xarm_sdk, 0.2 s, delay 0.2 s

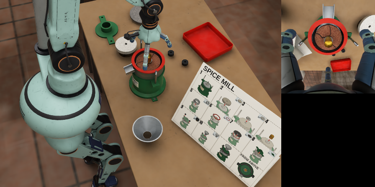R 297 -3 222, 0 1 -100, 50 86 1, 142, tips 0 -91 141, 79 45 141, -79 46 141. Base. Camera -63 -894 1275, 20 54 -82, 94 -34 0
arm.set_servo_cartesian([297.4, -2.6, 222.3, 179.6, 0.0, 149.8])
arm.set_gripper_position(850)
arm.move_thumb(0.0, -91.4, 140.9)
arm.move_index(78.7, 45.4, 141.3)
arm.move_middle(-78.8, 45.6, 141.0)
base.move(0.0, 0.0, 0.0)

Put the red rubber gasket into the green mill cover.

arm.set_servo_cartesian([295.5, -4.7, 180.4, 179.7, -0.1, 149.8])
arm.move_thumb(0.0, -91.3, 140.9)
arm.move_index(79.1, 45.2, 140.8)
arm.move_middle(-78.9, 45.7, 140.9)
base.move(-0.1, 0.1, 0.0)
